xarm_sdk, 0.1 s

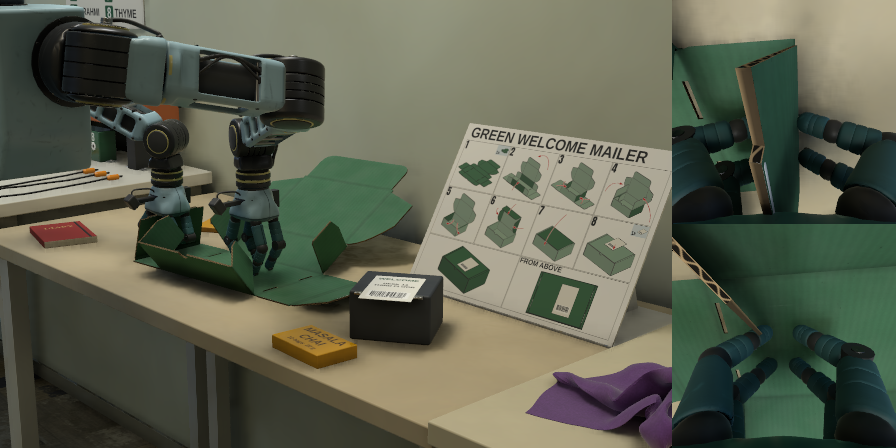R 459 -46 32, 0 0 -100, -4 100 0, 18, tips 18 -18 133, 19 16 130, -19 13 130, -19 -15 131. L 440 201 5, 0 5 -100, -2 100 5, 16, tips 18 17 108, 19 -15 107, -19 2 106, -19 21 108. Base. Camera -624 -1462 524, 65 72 -23, 74 -67 -1
right.set_servo_cartesian([458.8, -46.0, 31.9, -179.9, -0.1, -177.9])
right.set_gripper_position(134)
right.move_thumb(17.9, -18.0, 132.6)
right.move_index(18.6, 15.8, 130.0)
right.move_middle(-18.6, 12.8, 130.5)
right.move_ring(-18.6, -14.7, 131.0)
left.set_servo_cartesian([440.5, 200.5, 5.1, 177.3, 0.1, -178.9])
left.set_gripper_position(122)
left.move_thumb(18.4, 17.1, 107.7)
left.move_index(18.6, -15.1, 106.9)
left.move_middle(-18.6, 2.2, 106.4)
left.move_ring(-18.6, 20.6, 108.1)
base.move(0.0, 0.0, 0.0)

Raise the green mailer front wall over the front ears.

right.set_servo_cartesian([456.7, -26.5, 32.4, -179.9, -0.2, -179.3])
right.set_gripper_position(298)
right.move_thumb(17.9, -28.7, 133.1)
right.move_index(18.6, 26.7, 131.8)
right.move_middle(-18.6, 25.1, 132.4)
right.move_ring(-18.6, -26.2, 132.8)
left.set_servo_cartesian([438.2, 219.9, 4.4, 177.4, 0.0, -180.9])
left.set_gripper_position(73)
left.move_thumb(18.4, 13.6, 106.2)
left.move_index(18.6, -11.1, 105.4)
left.move_middle(-18.6, 6.3, 104.3)
left.move_ring(-18.6, 15.6, 105.2)
base.move(-0.1, 0.0, 0.0)
